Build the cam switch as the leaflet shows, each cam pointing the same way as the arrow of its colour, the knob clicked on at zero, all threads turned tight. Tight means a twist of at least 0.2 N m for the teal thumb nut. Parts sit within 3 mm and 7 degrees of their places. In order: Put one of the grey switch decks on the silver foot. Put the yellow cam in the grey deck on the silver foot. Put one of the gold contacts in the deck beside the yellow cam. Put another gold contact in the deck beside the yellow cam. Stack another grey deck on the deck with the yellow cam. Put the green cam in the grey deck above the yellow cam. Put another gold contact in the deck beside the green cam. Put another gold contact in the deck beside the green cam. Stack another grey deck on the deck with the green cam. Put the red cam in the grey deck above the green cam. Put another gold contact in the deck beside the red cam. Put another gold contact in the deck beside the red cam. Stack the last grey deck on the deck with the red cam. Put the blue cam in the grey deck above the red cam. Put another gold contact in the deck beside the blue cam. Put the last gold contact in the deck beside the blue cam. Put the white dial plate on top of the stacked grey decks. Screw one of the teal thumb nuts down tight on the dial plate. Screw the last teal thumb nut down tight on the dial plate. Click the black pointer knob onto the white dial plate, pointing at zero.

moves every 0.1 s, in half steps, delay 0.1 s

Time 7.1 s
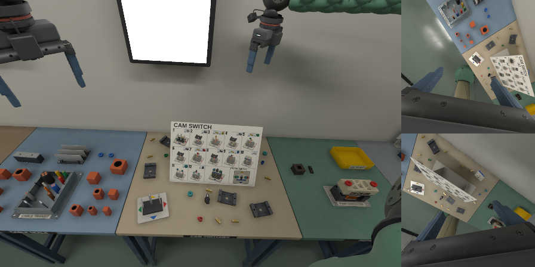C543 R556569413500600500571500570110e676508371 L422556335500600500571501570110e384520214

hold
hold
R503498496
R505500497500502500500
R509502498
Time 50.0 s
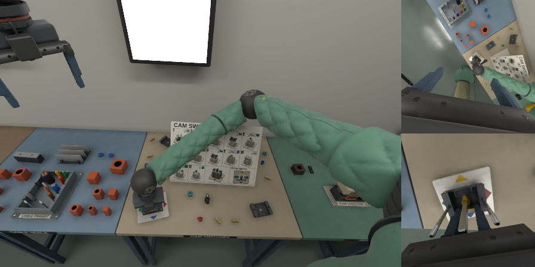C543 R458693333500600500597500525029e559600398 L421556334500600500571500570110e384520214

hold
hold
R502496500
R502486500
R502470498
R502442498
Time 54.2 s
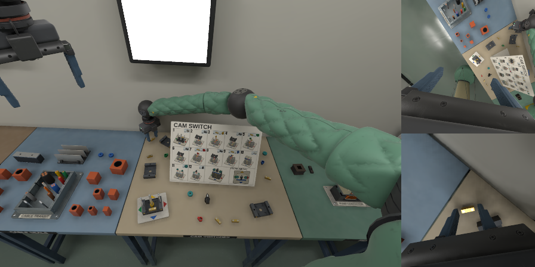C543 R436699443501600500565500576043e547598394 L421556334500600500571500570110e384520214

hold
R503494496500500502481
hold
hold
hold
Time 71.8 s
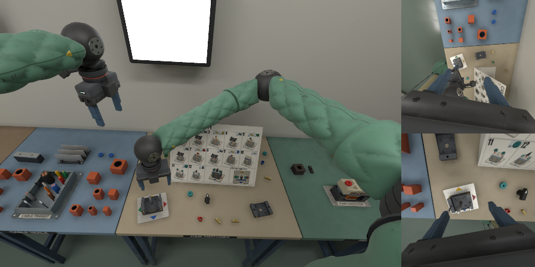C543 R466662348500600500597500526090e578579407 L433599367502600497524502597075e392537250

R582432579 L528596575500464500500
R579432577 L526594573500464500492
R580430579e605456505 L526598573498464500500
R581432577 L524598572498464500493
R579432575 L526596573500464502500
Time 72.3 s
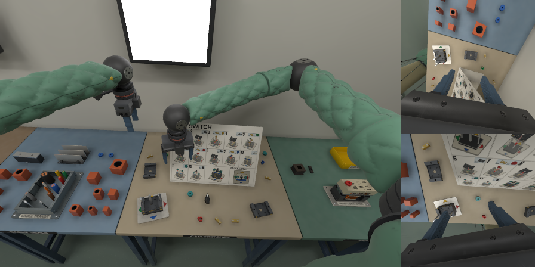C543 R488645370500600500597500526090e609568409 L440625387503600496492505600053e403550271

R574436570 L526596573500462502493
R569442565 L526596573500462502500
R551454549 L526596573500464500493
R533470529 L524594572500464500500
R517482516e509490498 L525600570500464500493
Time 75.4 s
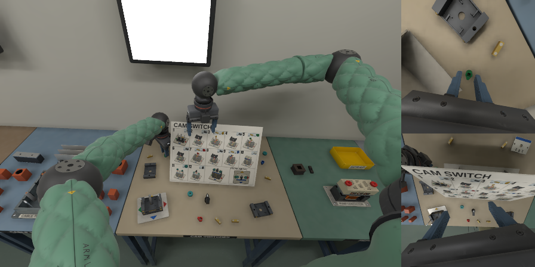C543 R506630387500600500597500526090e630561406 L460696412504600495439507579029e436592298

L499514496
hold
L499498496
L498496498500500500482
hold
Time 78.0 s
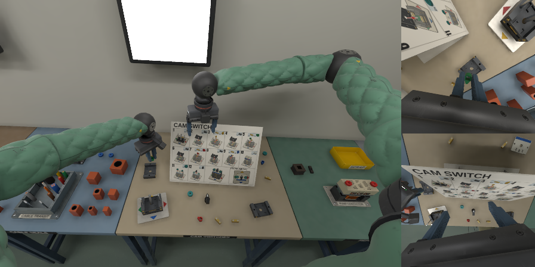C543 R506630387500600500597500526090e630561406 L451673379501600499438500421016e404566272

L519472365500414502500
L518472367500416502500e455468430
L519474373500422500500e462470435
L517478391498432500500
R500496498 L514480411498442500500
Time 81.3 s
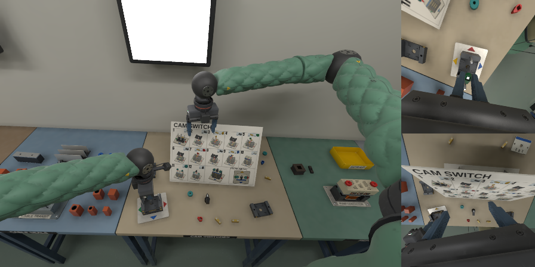C543 R506630387500600500597500526090e630562406 L456674339500600500525500403016e389560249

L499534496e509524518
L501550496
L500554498
L500550498
L501538496
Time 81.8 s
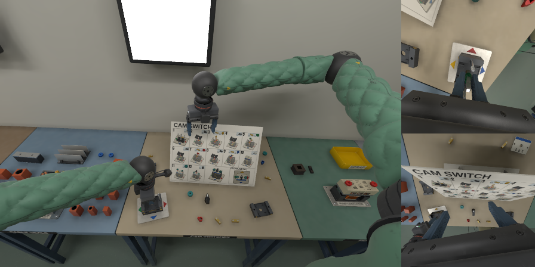C543 R506630387500600500597500526090e630562406 L456686339500600500525500403016e390567251

L501520496
hold
L500500498
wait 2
L501500496500500500510
L501500496500500500506
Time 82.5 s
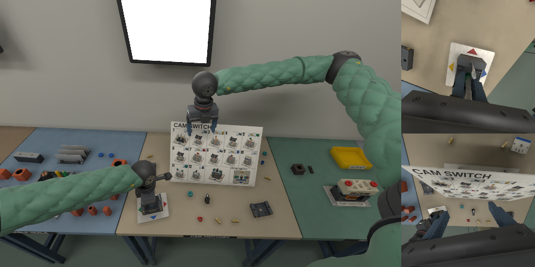C543 R506630387500600500597500526090e630562406 L456689339500600500525500403016e391569251

hold
L500498498
hold
hold
L501490496
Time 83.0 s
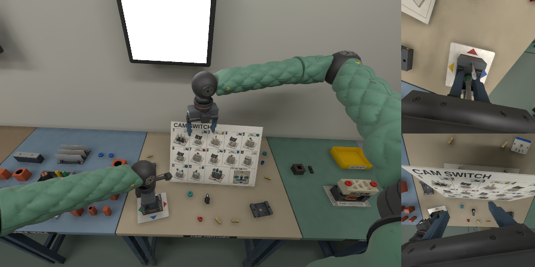C543 R506630387500600500597500526090e630562406 L456689339500600500525500403022e391569252

L501478496
L498454498
L500424498
Re489504504 L500406498e495450493
L501406496e499448496
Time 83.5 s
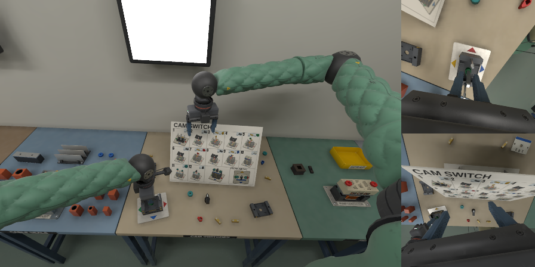C543 R506630387500600500597500526090e630562406 L456675339500600500525500403022e389561249

L497428505500506500500
L494460521500514500500
L489492545500526500504
L482514570500540500500
L476528591500552500508
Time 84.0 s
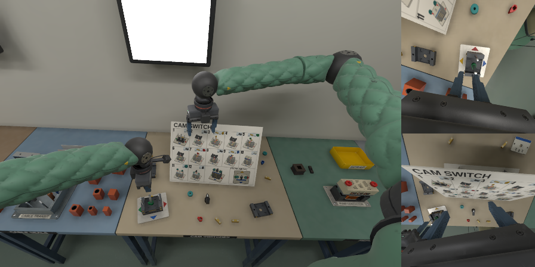C543 R506630387500600500597500526090e630562406 L454667348500600500507500400026e391557253

L472536611500562500500
L470538620502568500503
L469538624502570500500
L468538622504570501504e566560589
L468538622504570501500
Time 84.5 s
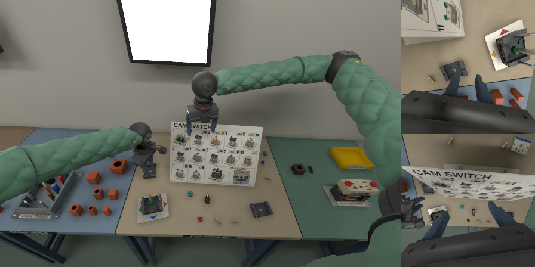C543 R506630387500600500597500526090e630562406 L446678379501600499450500414037e404568272

L469536616502568500503
L472532611502564502500
L475532597504556501500
L481524574504544501500
L487522544502528500500
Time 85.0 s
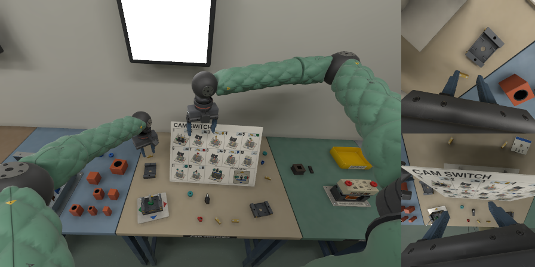C543 R506630387500600500597500526090e630563406 L439687406501600499413501450040e421583289

L494524519502514502500
L495520503502504502503
L498508498
hold
hold
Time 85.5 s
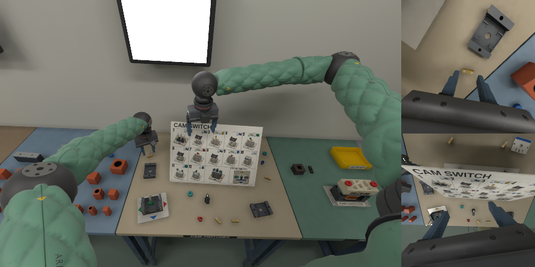C543 R506630387500600500597500526090e630563406 L439691409500600500410500456043e425586292

hold
hold
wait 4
L499494496
hold
hold
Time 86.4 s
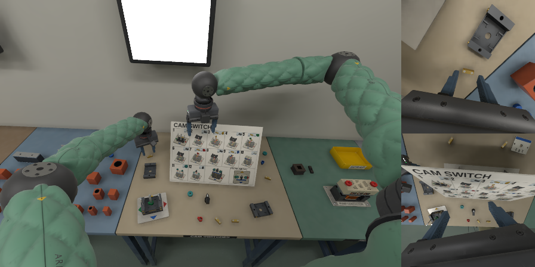C543 R506630387500600500597500526090e630563406 L439691409500600500410500456043e425586291

L501496496
hold
L501498496
L501512496
L501528496
L501534496
L498528498
L500516498
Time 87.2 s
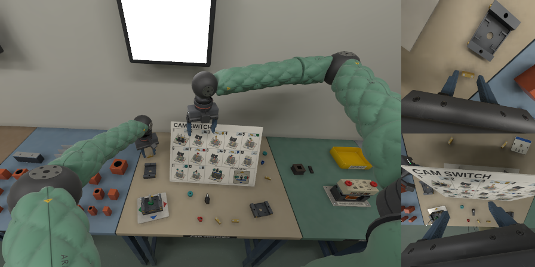C543 R506630387500600500597500526090e630563406 L438697409500600500410500456043e427591292

hold
L501494496
L499494496502500500481
hold
hold
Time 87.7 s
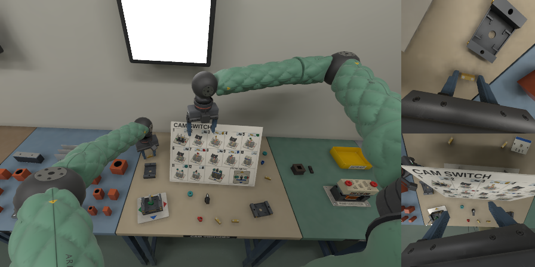C543 R506630387500600500597500526090e630563406 L438699409500600500410500456042e427591292

hold
hold
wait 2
L501482496
L502468490
L505458473500502500500
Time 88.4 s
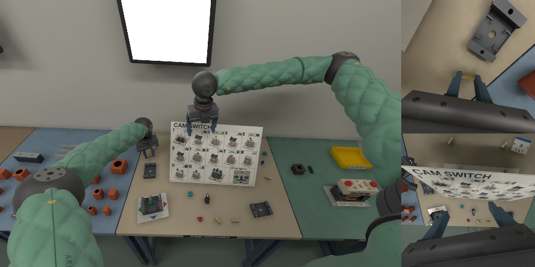C543 R506630387500600500597500526090e630563406 L439697409500600500410500456029e426589291

L512454447500504500500
L519450416500506500500
L526448389500508500500
L529448375498510500500e435450438
L531448374498510498500e441454437
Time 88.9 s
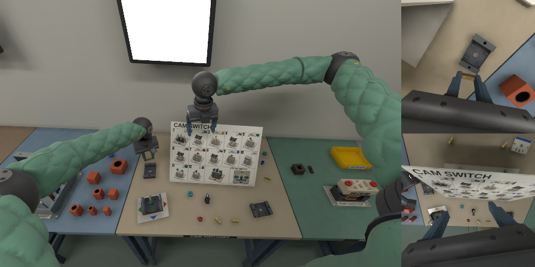C543 R506630387500600500597500526090e630563406 L443685390499600501408500460029e408575276

L531448376498510498500e446454434
L531448376498508500500
L531448374498508500500
L531450374498510500500
L529448373498510500500
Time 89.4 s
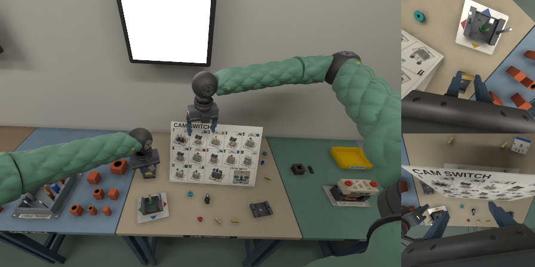C543 R506630387500600500597500526090e630563406 L451673358500600501405500468029e393560256

L529454383498508500500
L523464405498506500500e477474453
L518482430498506500500
L510516459
L504552478
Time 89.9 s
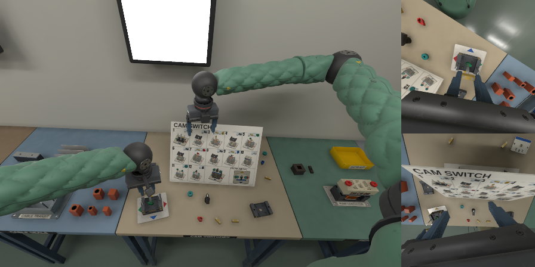C543 R506630387500600500597500526090e630562406 L457664335500600501403500474029e387555245

L502572492
L501578496e508554520
L499564496e509546518
Re489512504 L499542496e507534514
Re489498502 L501520496e506522511
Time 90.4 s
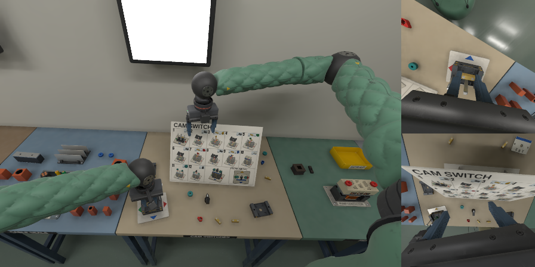C543 R506630387500600500597500526090e630564406 L457682334500600500403500474029e388566247

L503510496e504514509
L501508496e504512509
L500502498e503510507
hold
hold
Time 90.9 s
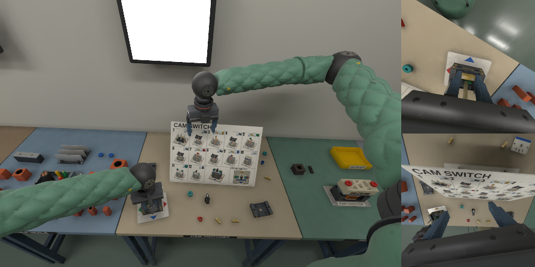C543 R506630387500600500597500526090e630563406 L457685333500600500403500474029e389567248

hold
hold
hold
hold
L500498498
L500500498
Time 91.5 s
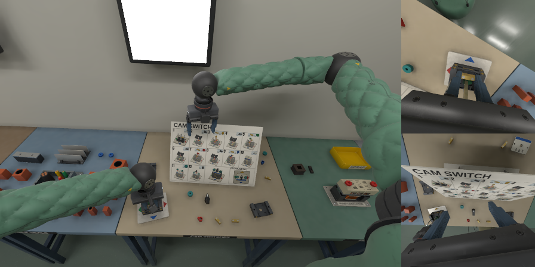C543 R506630387500600500597500526090e630563406 L457685334500600500403500474029e389567248

hold
hold
hold
L501502496
L500506498
L500508498
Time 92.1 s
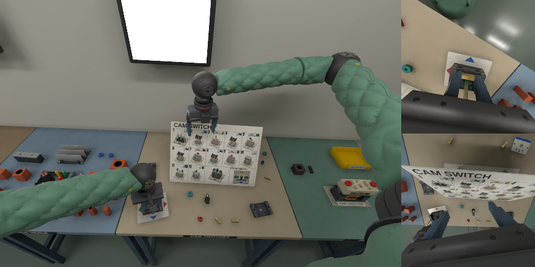C543 R506630387500600500597500526090e630563406 L457686334500600500403500474029e389567248

L500508498
L501508496
L499506496
L498502498
L500500498
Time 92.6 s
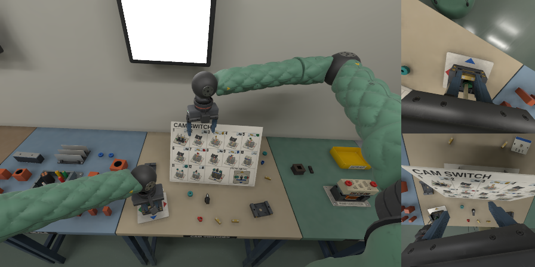C543 R506630387500600500597500526090e630563406 L457689334500600500403500474029e389569248

hold
hold
L501498496500500498510
L499498496500500498505
L498498498
hold
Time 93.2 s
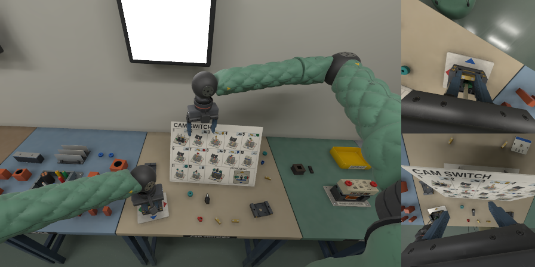C543 R506630387500600500597500526090e630563406 L457689334501600500403501474037e389569248

L500498498500500500497
hold
L501494496
L501484496
L501470496
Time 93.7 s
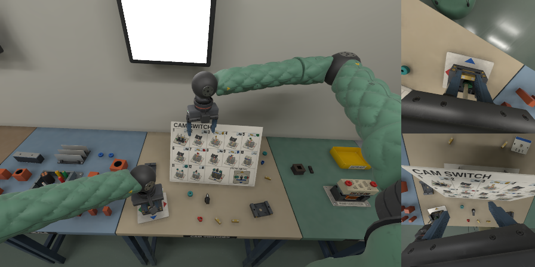C543 R506630387500600500597500526090e630563406 L457688334501600500403501474031e389569248

L500444498
Re489504506 L501426496500502500503e499458496
L501422496
L503434496
L517460495
